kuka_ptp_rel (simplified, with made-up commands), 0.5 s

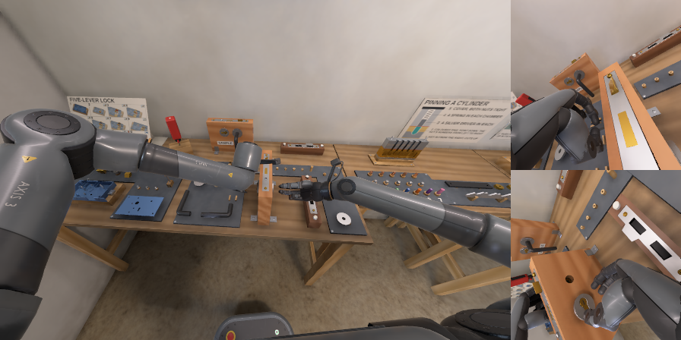R joints 19 77 -41 119 112 -26 96, 519 -141 119, 12 99 2, 46 -4 -89, 38, tips 17 19 124, 26 74 124, 6 74 124, -13 40 66. L joints 93 38 -105 105 46 -66 112, 604 -13 120, 6 1 -100, -99 -14 -6, 0, tips 17 -35 107, 25 -54 109, 6 -45 63, -14 -43 56. Torso joints 704. Base. Camera 131 -6 612, 70 -5 -71, -7 -100 0

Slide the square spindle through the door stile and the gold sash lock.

R: GRIP(38.7)
L: PTP_REL {A1 -0.08, A2 -0.70, A3 0.16, A4 -0.57, A5 0.02, A6 0.12, A7 -0.33}
